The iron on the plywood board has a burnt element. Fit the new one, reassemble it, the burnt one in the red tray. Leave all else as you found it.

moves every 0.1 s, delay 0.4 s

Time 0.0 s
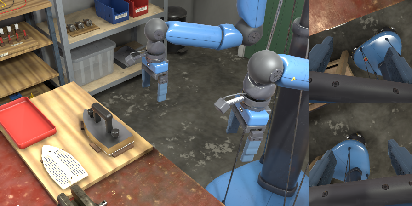C537 R499681515495600496449501586094e579632534 L553659424487599500483498598094e629624458

hold
B500498500
B501492500
B502485500
B503477500
B504469499
B504463499
B505458499
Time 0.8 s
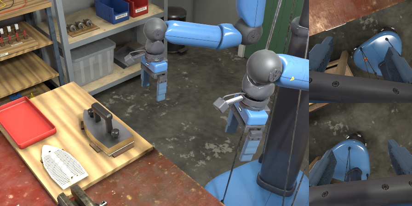C537 R497680516495600496449501586094e578632535 L551659425487599500483498598094e628624458

B506453499
B506448499
B506445499
B507444499
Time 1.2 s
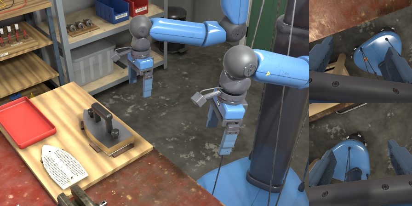C537 R484681523495600496450501586094e566632541 L538659431487599500483498599094e616624464

B507442499
B507441499
B507442499
B507444499
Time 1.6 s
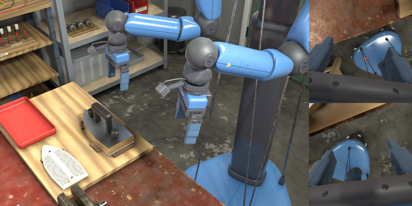C537 R463681534495600496450501586094e546632551 L517659442487599500483498599094e596624474

B506447499
B506450499
B505454499
B505460499
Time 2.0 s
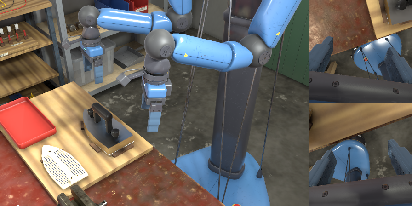C537 R439681546495600496450501587094e523632563 L492659454487599500484498599094e572624486

B504466499
B503472500
B502479500
B502487500
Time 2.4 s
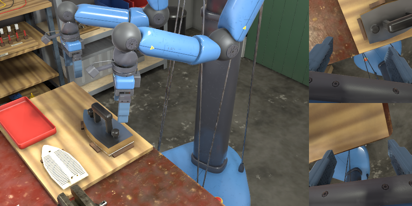C537 R420681556496600496450501587094e503632573 L473659464487599500484498599094e552624496

B501494500
hold
hold
hold
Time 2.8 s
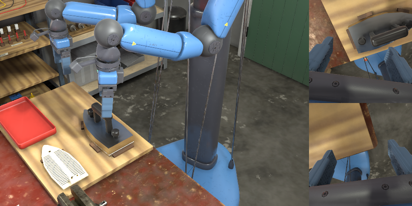C537 R409681562496600496450501587094e491632579 L462659470487599500484498599094e540624502

hold
hold
R501500497500490500500 L500501500498510500500
R504498493500479501495 L503502498496521500495
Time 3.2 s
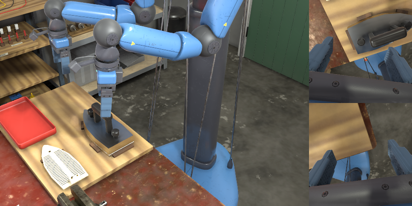C537 R409681562495600496450501587094e490632580 L462659470487599500484498599094e539624503

R507496489501469502500 L505503496495530500500
R509496487501462503492 L506503495494538500491
R509496486501457503500 L506504496492543499500
R508496485501455503496 L506504496492545499487
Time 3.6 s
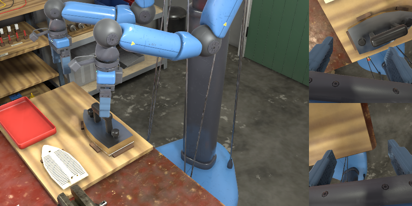C537 R409681561496600496441501581094e490632580 L462660470487599499495500600094e539625503

R508496485501454504500 L506505496492546498500
R509496485501454504496 L506505496492546498496
R509496485502455504500 L506504496492545498500
R509496485502454504497 L507504495492545497496
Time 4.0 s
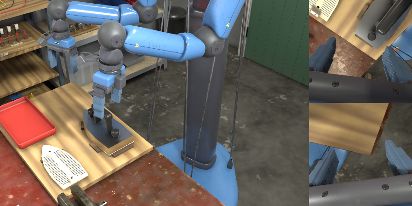C537 R413679555494600494406496534083e492632581 L465661468487599497551510586081e541625503

R509496485502454504500 L507504495492545497500
R509496485502455504497 L506504496492546497496
R509496485502455505500 L506505496492546496500
R509496485502454505496 L506505496492545496497
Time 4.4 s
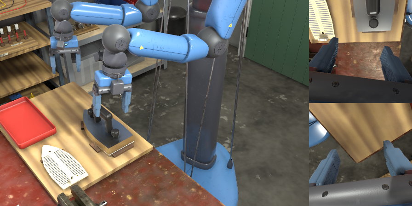C537 R417677548493599492407490465076e494631583 L467663466486599494594515531073e544627504

R509496485502454505500 L506504496492545496500
R509496485502454506497 L506504496492546495495
R509496484503454506500 L506504496491546495500
R508496484503455506497 L505505497491545495496
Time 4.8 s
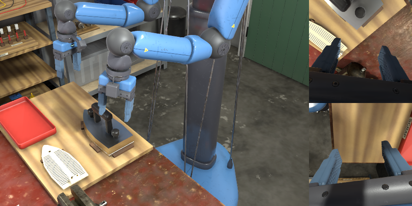C537 R421676541492599490452488413069e495631585 L470665464486599491592509462066e546627505

R508496484503455506500 L504505500492545494500
R509496484503455506496 L502505502492545493494
R510496483503454507500 L499506505491545493500
R511497482503455507496 L497506509491545493494
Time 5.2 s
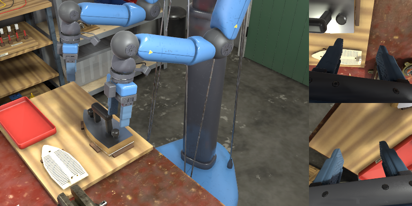C537 R425674534491599488521491403063e495631587 L473667462486598488546496411057e549628506

R512498480503455507500 L495506513491544493500
R514499477503455508495 L493507515492541493497
R516500473503455508500 L494506513493533494500
R518501469503455508494 L495504510495524495500
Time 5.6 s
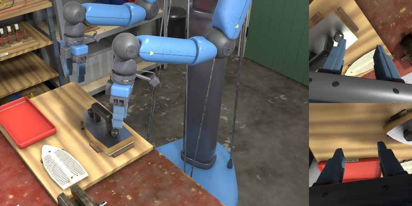C537 R429672527489598486579500439055e493631588 L473670464487598485479482404045e550629507

R519502466503456509500 L497502505497513497500
R519502467503459508500 L499500501
R516502473502467507500
R512501480501476505500
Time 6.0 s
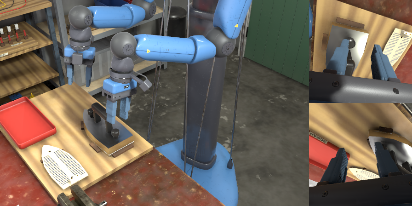C537 R435672516488598483599513503044e490631588 L470673469487597481430477433042e551629510

R507500490501487503500
R502500497500496501497
hold
hold
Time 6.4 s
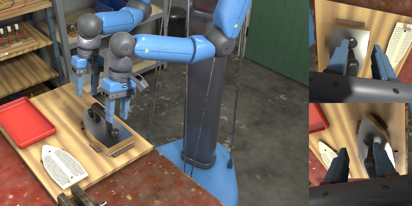C537 R443673503486597480580522556044e486632585 L470673470487597480425477439042e551629510

hold
hold
hold
hold
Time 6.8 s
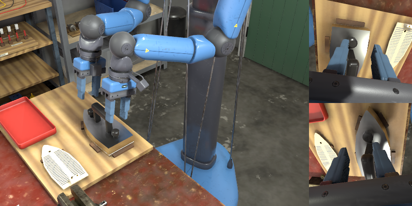C537 R444673501486597480575524562041e485632584 L470673470487597480425477438042e551629510

hold
hold
L501499500
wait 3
R500504502503507496497 L499505501503507497497
R500510503505515493493 L498511502506515493493
R500516504508522490500 L496517502508522490500
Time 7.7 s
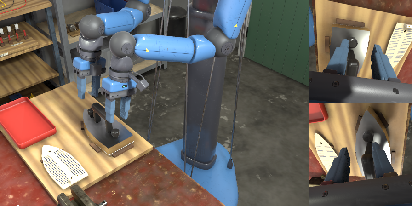C537 R444673501486597480575524562041e485632584 L470673470487597480425477438042e551629510

R501521505511528489497 L495521503510528489493
R501523504509532491500 L495524503509532492500
R502524503505532495500 L497524501506532495500
R502519502502527498500 L499519501502527498500
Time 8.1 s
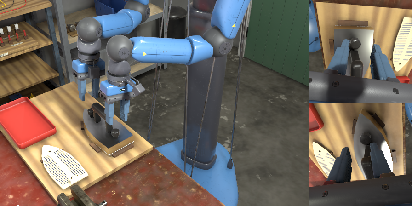C537 R444676502491599487585515550034e484632582 L470676471491599487415486450035e549629509

R502513502501520499500 L499513501500520500500
R502508501500511500500 L500508501500511500500
R501504500500503500481 L500504500500503500481
hold
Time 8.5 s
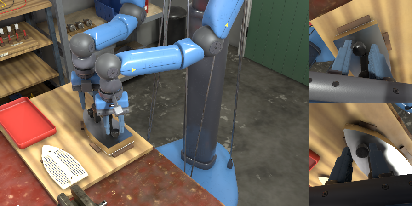C537 R444687504500600500600500507033e481632575 L468687471500600500400500493033e541626504

L500500500500500500500
R500500500
hold
hold
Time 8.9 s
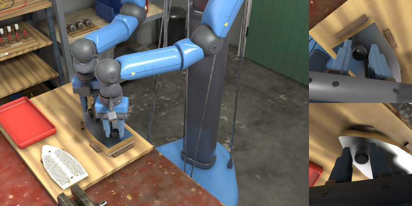C537 R445690504500600500600500493033e481632575 L467690472500600500400500507033e540625504

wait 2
R499500501500499501500 L500500501500498500500
R499500501500494501500 L500500501500494500500
R498500500500480500500 L501500501500481500500
R497500500500466500500 L502500501500466500500
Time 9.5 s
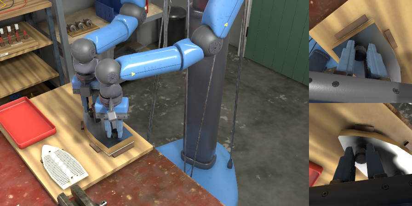C537 R445690504500600500600500493023e481632575 L467690471500600500400500507023e540625504

R496500499500455500500 L503500501500454500500
R496500498500448500500 L504500502500448500500
R496500498500445500500 L503500503500445500500
R497500497500445500500 L503500503500445500500
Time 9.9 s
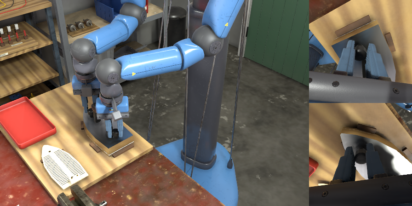C537 R445690504500600500599500514023e481632575 L468690472500600500401500487023e540625504

R498500497500449500500 L502500504500449500500
R499500497500457500510 L501500503500457500510
R499500499500476500508 L501500502500476500508
R500500500500497500500 L500500501500497500500
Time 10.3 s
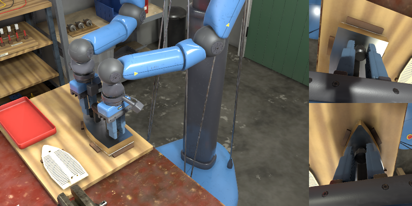C537 R443690503500600500560500580023e480632574 L469690472500600500440500420023e542626505

R500500502500518500500 L500500499500518500500
R501499503500534500500 L500500498500534500500
R502499503500546500500 L499499497500545500500
R503500503500553500500 L497499497500552500500
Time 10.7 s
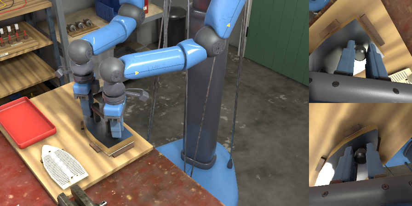C537 R443690502500600500515500599031e479632573 L470690473500600500485500401023e543626506

R503500503500555500500 L496499497500555500500
R503500502500555500500 L496499498500555500500
R504500501500550500500 L497500499500551500500
R504500501500542500484 L497500499500543500484
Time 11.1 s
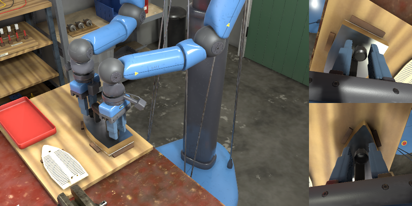C537 R443690503500600500565500576031e480632574 L469690472500600501436501424031e542626505

R502499501500524500500 L498500500500524500500
R500499500500503500500 L500500500500503500500
R499500500500482500500 L502500500500482501500
R498500499500467500500 L502499501500466501500
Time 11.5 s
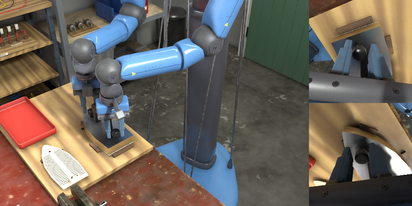C537 R445690504500600500600500508031e481632575 L468690472501600500400501492031e540625504

R496500499500455500500 L503499501500455500500
R496500498500447500500 L504499502500448500500
R497500498500445500500 L503500503500445500500
R497500497500445500500 L503500503500445500500
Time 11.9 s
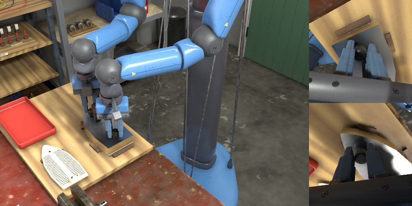C537 R445690504500600500599500514024e481632575 L468690472500600500401500486024e540625504

R498500497500449500500 L502500504500449500500
R499500497500457500510 L501500503500457500510
R500500499500477500508 L501499502500476500508
R500500500500497500500 L500499501500497500500
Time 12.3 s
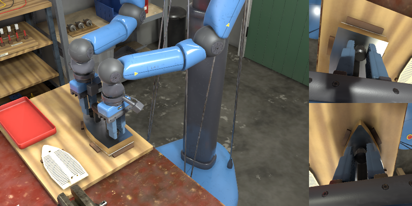C537 R443690503500600500560500580023e480632574 L469690472500600501440500420023e542626505

R500500501500518500500 L500499499500518500500
R501499503500534500500 L500500498500534500500
R502499504500545500500 L499500497500545500500
R503500503500552500500 L497499497500552500500
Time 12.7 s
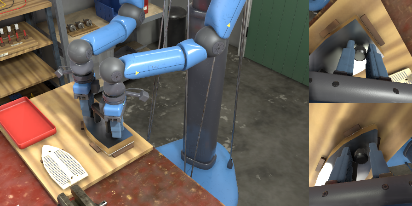C537 R443690502500600500515500599033e479632573 L470690473500600500485500401023e543627506

R503500502500555500500 L496499497500556500500
R503500502500555500500 L496500498500555500500
R504500502500551500500 L497500499500550500500
R504500501500543500483 L498500499500543500483
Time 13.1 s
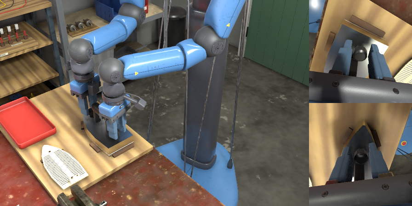C537 R443690503500600500565500576031e480632574 L469690472500600501435500424031e542626505

R502499500500524500500 L499500500500524500500
R500499500500503500500 L500499500500503500500
R499500500500482500500 L501499500500482500500
R497500500500466500500 L502499501499466500500
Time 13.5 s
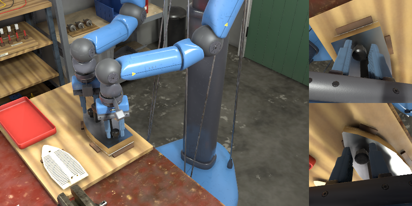C537 R445690504500600500600500508031e481632575 L468690472500600501400500492031e540625504

R496500499500454500500 L503499501499455500500
R496500498500448500500 L504499502500448501500
R497500497500445500500 L503500503500445501500
R497500497500445500500 L503500503500445500500
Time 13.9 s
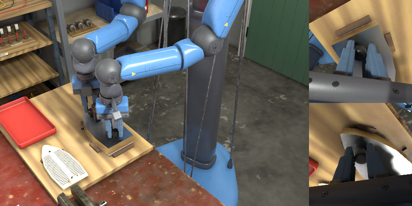C537 R445690504500600500599500514023e481632575 L468690472500600500401500486023e540625504

R498500497500449500500 L502500504500449500500
R499500497500457500500 L501500504500457500500
R500500498500475500500 L501500502500475500500
R500500500500491500500 L500500501500491500500
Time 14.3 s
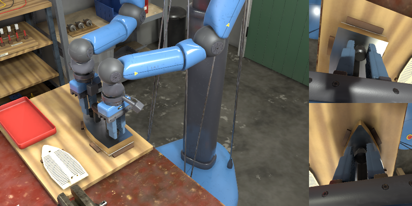C537 R443690503500600500560500580023e480632574 L469690472500600500440500420023e542626505

hold
hold
R500500501500502500510 L500500500500502500510
R500500501500507500508 L500499500500506500508
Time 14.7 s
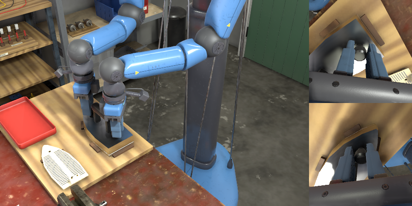C537 R443690502500600500513500599023e479632573 L470690473500600500487500401023e543627506

R501500502500520500500 L500499499500519500500
R501500503500533500500 L499499498500534500500
R502500503500545500500 L499500497500545500500
R503500503500552500500 L498500497500552500500
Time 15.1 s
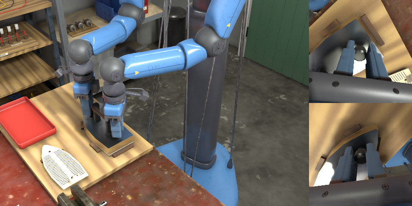C537 R443690502500600500515500599023e479632573 L470690473500600500485500401023e543627506

R503500503500555500500 L497499497500555500500
R503499502500555500500 L496499498500555500500
R504499501500551500500 L496500499500551500500
R504500501500543500483 L497500500500543500483
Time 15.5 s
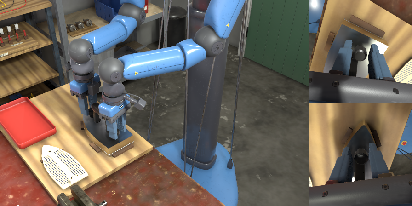C537 R443690503500600500565500576031e480632574 L469690472500600500435500424031e542626505

R502500500500523500500 L499500500500524500500
R500500500500502500500 L500500500500503500500
R499500500500482500500 L501499500500482500500
R497500500500467500500 L502499500500466500500
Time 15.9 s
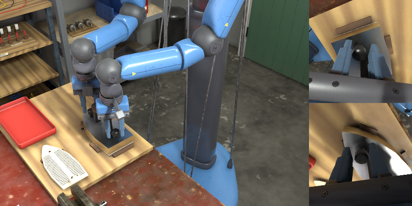C537 R445690504500600500600500507031e481632575 L468690472500600500400500492031e540625504

R497500499500455500500 L503499501500454500500
R496500498500448500500 L504499502500448500500
R497500497500444500500 L503499503500445500500
R498500497500445500500 L503499503500445500500
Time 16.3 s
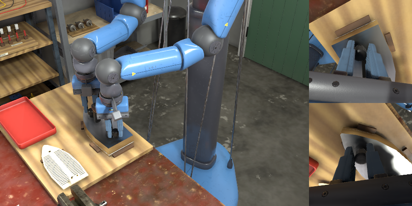C537 R445690504500600500599500514023e481632575 L468690472500600500401500486023e540625504

R498500497500449500500 L502499504500449500500
R499500497500457500510 L501499503499457500510
R500500499500476500508 L501499502499476500508
R500500500500497500500 L500499501500497500500
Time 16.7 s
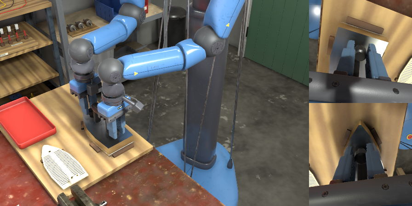C537 R443690503500600500560500580023e480632574 L469690472500600501440500420023e542626505

R501500502500518500500 L500499499500518500500
R501500503500534500500 L500500498500534500500
R502500503500545500500 L499500497500545500500
R503500504500553500500 L498500497500552500500
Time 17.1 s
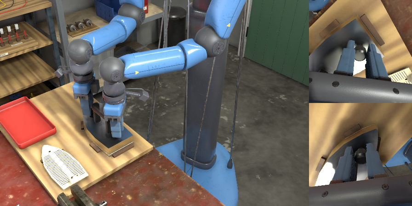C537 R443690502500600500515500599023e479632573 L470690473500600500485500401023e543627506

R503499503500555500500 L497500497500555500500
R503499502500555500500 L496499498500555500500
R504500501500551500500 L496499499500551500500
R504500501500543500484 L497500500500543500484
